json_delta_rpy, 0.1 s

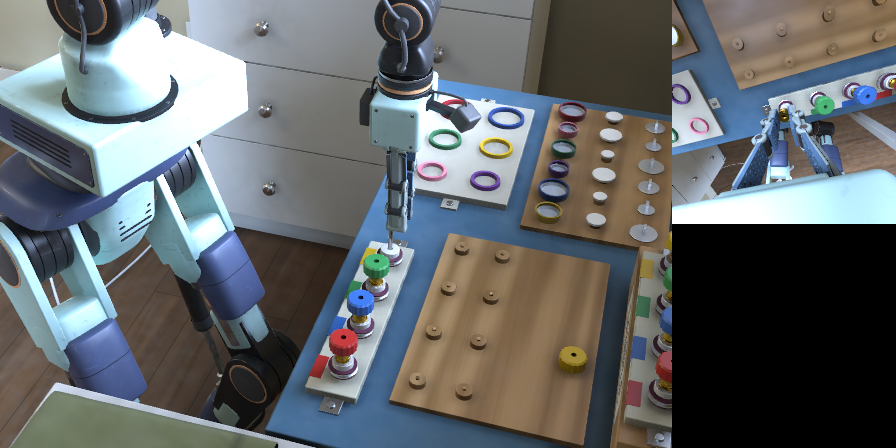R 382 139 98, 1 0 -100, 36 -93 0, 17. Base. Camera 949 -699 873, -49 61 -62, 78 63 0

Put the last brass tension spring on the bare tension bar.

{"arm": {"position": {"x": -2.2, "y": -1.7, "z": -0.4}, "grip": 0.06}}
